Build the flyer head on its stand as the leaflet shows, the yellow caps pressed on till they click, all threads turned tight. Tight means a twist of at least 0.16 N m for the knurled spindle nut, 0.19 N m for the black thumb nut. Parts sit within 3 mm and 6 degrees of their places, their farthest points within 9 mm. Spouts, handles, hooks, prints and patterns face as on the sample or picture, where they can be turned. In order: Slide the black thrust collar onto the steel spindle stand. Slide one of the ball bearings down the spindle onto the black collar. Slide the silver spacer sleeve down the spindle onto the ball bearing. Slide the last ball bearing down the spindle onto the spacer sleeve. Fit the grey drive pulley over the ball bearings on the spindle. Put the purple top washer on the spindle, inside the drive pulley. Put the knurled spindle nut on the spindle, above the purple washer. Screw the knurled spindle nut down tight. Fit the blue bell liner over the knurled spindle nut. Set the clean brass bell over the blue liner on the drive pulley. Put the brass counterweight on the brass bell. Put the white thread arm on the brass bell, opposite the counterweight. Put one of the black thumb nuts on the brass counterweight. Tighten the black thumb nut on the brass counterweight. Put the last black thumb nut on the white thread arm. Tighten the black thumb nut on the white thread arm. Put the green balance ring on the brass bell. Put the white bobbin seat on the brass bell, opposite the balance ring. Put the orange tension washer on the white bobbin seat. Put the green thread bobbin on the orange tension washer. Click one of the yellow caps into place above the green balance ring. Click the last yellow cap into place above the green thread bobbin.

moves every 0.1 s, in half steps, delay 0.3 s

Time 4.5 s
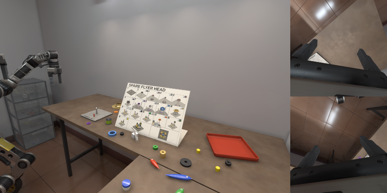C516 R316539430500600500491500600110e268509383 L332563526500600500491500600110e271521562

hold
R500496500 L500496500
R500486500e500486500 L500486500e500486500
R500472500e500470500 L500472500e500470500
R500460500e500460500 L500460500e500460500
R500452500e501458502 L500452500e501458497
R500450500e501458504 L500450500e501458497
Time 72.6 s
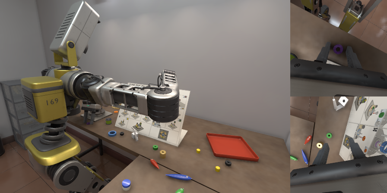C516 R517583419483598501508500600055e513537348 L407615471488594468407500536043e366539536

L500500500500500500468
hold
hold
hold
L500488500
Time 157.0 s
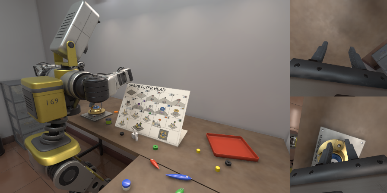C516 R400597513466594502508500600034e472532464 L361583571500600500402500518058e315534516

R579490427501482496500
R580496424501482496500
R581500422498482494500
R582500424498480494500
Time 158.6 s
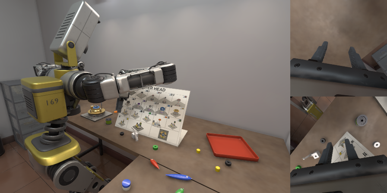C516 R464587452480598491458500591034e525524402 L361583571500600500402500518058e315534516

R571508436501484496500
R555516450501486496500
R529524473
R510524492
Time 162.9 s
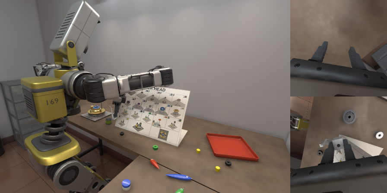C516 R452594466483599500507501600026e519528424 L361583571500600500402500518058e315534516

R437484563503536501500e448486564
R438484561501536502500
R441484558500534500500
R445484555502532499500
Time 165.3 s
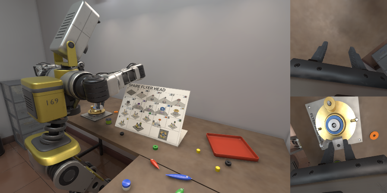C516 R421599499485598510557500582026e488529457 L361583571500600500402500518058e315534516

hold
hold
hold
R500504500500498500510
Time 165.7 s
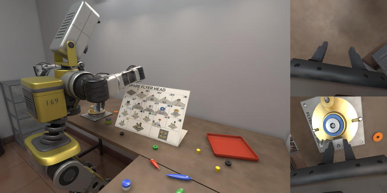C516 R421603499486598510558500582026e488531457 L361583571500600500402500518058e315534516

R500504500500498500506
hold
hold
R500492500 L506500494500498500482
R500478500 L515500482500492500500
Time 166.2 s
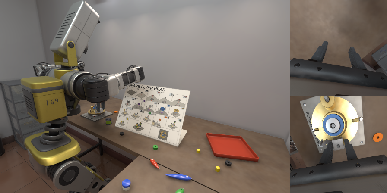C516 R421603499486598510557500582032e488532457 L361583571500600500402500518058e315534516

R503456495 L526500466500484500500
R507432489497498499500 L540500449500478500500
R519424470497492497508 L552502436500472500500
R539434440496486495500 L560502427500466500500
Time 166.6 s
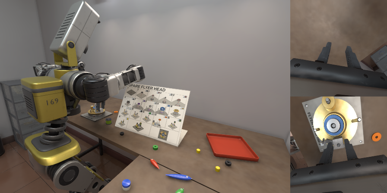C516 R421598499485598510557500582032e489529456 L364583567500600500401500512040e314535515

R559454423496482493500 L564500421500464500500
R572472419496484493500e562474441 L565498419500464500500
R579488423496486493500e567480431 L564500419499464498500
R588498428496490495500 L564500419499462498500
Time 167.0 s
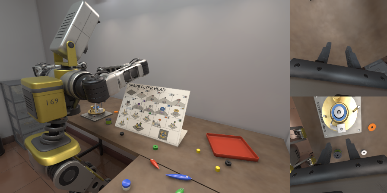C516 R429584488488599506549500587040e497521449 L377583552500600500401500488040e315535516

R593504431497492497500 L564500419497462499500e534476525
R594510434499494498500 L566502421498464501500e544470531
R595512436499494498500 L566500421500464500500e551468533
R593512439497494497500 L565500419499462498500e564468533
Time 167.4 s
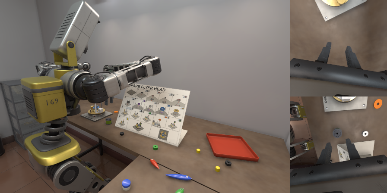C516 R447582472491600504542500591040e513519431 L391583534500600500408500461040e320531520

R593512439497496497500 L564500419499462498500e572466533
R593514439499496498500 L564502419497462499500e582464531
R595514438499496498500 L564500421500462500500e594462527
R595512438497496499500 L564500421500464500500e604466522
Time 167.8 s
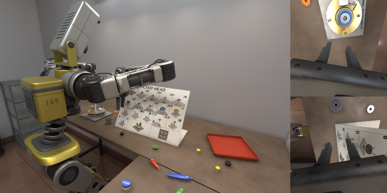C516 R468585458493600503538500593040e524523407 L405583516500600500422500438040e334524527

R596510440497496497500 L564500421499464498500e609466512
R594512441499496496500 L565500419499462498500e613468504
R593512439499496498500 L565502419497462499500e616470493
R595512438499494498500 L565502419497462499500
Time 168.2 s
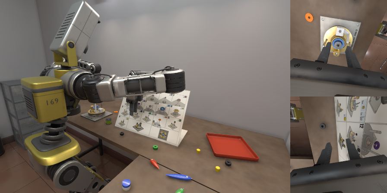C516 R489588444493600502535501594040e525529379 L419583499500600501442500419040e357516532

R594512441499494496500 L564500421500462500500
R594512441499496496500 L564500421500464500500
R594512441499496498500 L564500419499464498500
R593512439499494498500 L564500419499464498500e595482445
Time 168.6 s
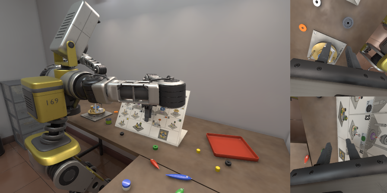C516 R510591431495600501531500595040e519535358 L433584481499600500467500406040e383510528

R593512439499494496500 L564500421499464498500e589484438
R593512439499496496500 L564500421500464500500e583490434
R594512441499496498500 L564504419500464500500
R594512441499494498500 L564510419499464498500
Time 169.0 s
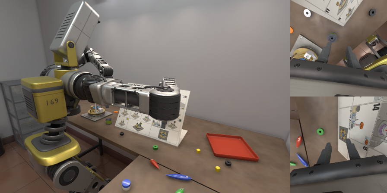C516 R530593418496600501528500596040e513538348 L448584463500600500494500400040e405506517

R594512441499494496500 L561526424499464498500
R594512441499496496500 L555550433497468499500
R594512441499496496500 L543570447500476500500
R594510441499494496500 L525580468500486500500
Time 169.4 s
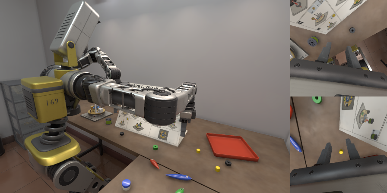C516 R551596404497600500525500597040e511539345 L461586446500600500521501402040e422507500

R594510441 L512572485499494498500e526554489
R595510443499496498500 L505550496e513554508
R590516447499494496500 L500528500e506538511
R581520452
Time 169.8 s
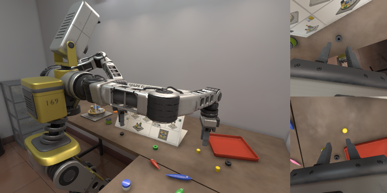C516 R572598390498600500522501598040e514538349 L468602437500600500534500406040e431517491

R558524466501496497500
R531528485 L501500502
R510524499499500498500
hold
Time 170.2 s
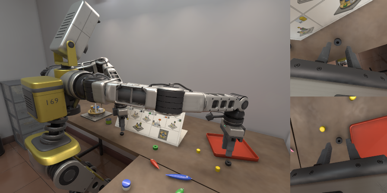C516 R588603379499600500519500598040e520538360 L468606437500600500534500406040e432522493

R501502502
hold
hold
L498510501
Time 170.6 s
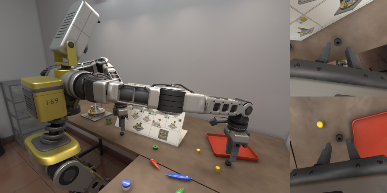C516 R590606379500600500519500598040e521539362 L468606437500600500533500406040e432522493

L498522501e502524506
L498534501e503542509
L501538502e503550509
L501532502e501540508
L500522500e501532504
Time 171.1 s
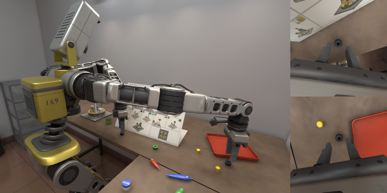C516 R590606379500600500519500598040e521539362 L468610438500600500533500406040e432527494

L500510500
hold
hold
L498500501500498500460
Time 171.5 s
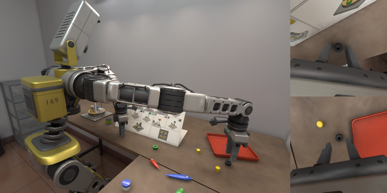C516 R590606379500600500519500598040e521538362 L468615438500600500533500406040e432534495

hold
L500500500500500500500
hold
hold
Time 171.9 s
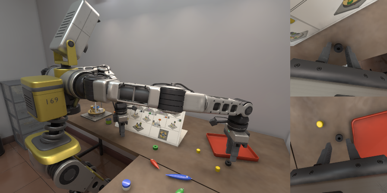C516 R590606379500600500519500598040e521538362 L468615438500600500534500406022e432534495

L500500500
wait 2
L500488500
L497474503
L490454514500494500500
L480438528500488500500
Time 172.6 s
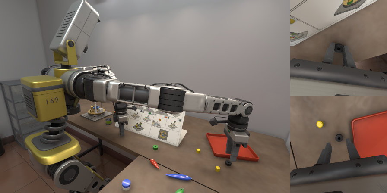C516 R590606379500600500519500598040e521538362 L468614438500600500534500406022e432533495

L464438548500480500500
L450444565500474500500
L444448572501472502500
L442450572501470502500
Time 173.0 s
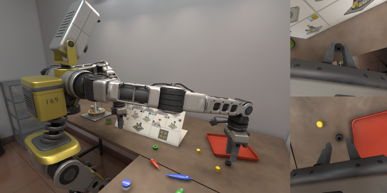C516 R590606379500600500519500598040e521538362 L463602444501600500542500409022e427525503

L442450572501470502500
L443450574501470502500
L443450574501470502500
L444452572498470501500
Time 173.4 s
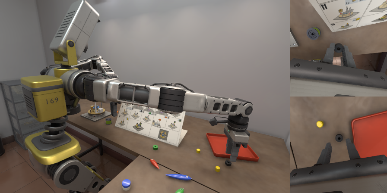C516 R590606379500600500519500598040e521538362 L451591460501600500561500421022e411517517

L442454572500470500500
L439458576501468502500
L437468576501466502500e385492522
L435482575501466502500e383504516
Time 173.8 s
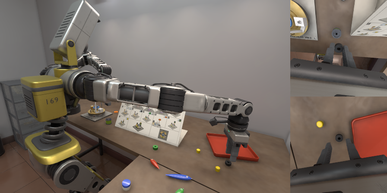C516 R590606379500600500519500598040e521538362 L438580476501600500578499437022e389512528

L431498572501466502500e384516512
L429514570501466502500e389526504
L430532568501466502500e394536498
L432544561501468502500
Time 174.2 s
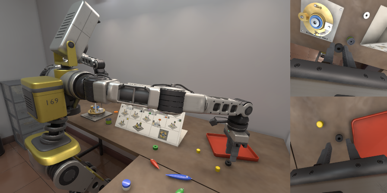C516 R590606379500600500519500598040e521539362 L423576492501600500591499460022e363513532

L439550550500470500500
L448548541502474499500
L463536529503484501500
L479524518501490502500
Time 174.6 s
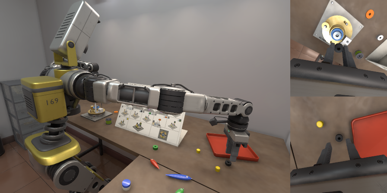C516 R590606379500600500519500598040e521539362 L409585506500600499599499483022e341522530

L490510508
hold
L500500500
hold
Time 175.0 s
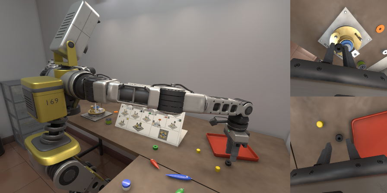C516 R590606379500600500519500598040e521539362 L403590510500600500600500492022e333527528

hold
L497504503
L494510508
L490520514
L489526516
L493524511
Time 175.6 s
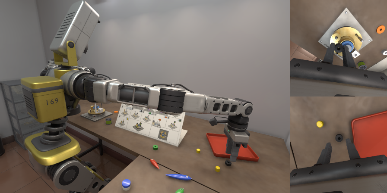C516 R590606379500600500519500598040e521539362 L402591510500600500600500492022e333528527

L499518503
L500514500
L500510500
L500506500
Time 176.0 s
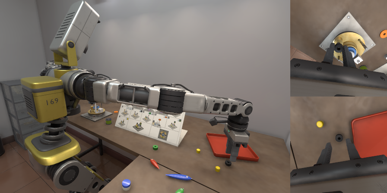C516 R590606379500600500519500598040e521539362 L401596513500600500600500492022e331530527

hold
hold
L500506500500526500500
L500506500500554500500
L500506500500576500500e498496501
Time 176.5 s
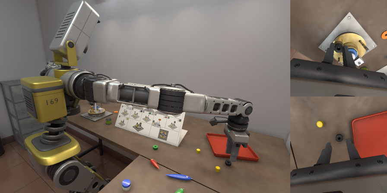C516 R590606379500600500519500598040e521539362 L401597513500600500600500492022e331530527

L502500499500592500500
L502500499500600500500
L502502499500600500500
L502502499500600500500e498496501
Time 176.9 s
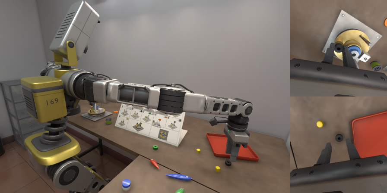C516 R590606379500600500519500598040e521539362 L401598513500600500587500450022e331530527

L502502499498602501500
L502502499500602500500
L501502497500602500500
L501502497500600500500e500496500
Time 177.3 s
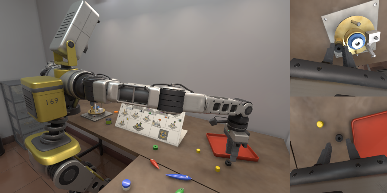C516 R590606379500600500519500598040e521539362 L400598513500600500528500404022e331530527

L501502497498600501500
L501502497498602501500
L501502497500602500500
L501502497499600498500e497496499
